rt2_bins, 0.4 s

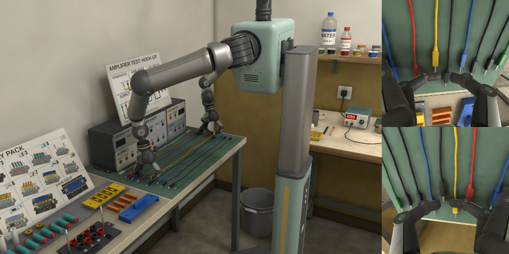R 428 -329 17, -19 1 -98, 98 -5 -20, 14, tips 0 -17 129, 23 104 128, 0 15 130, -23 104 128. L 458 281 16, -18 2 -98, -98 4 18, 14, tips 0 17 129, 23 -104 128, 0 -15 131, -23 -104 128. Base. Camera -407 1434 815, 46 -81 -36, -88 -48 -3

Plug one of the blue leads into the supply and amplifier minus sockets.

0 134 127 146 125 126 129 226 128 128 128 128 128 128 128 128 128 128 128 128 134 126 146 130 126 128 227 128 128 128 128 129 129 128 128 128 128 129 128 128 128 128
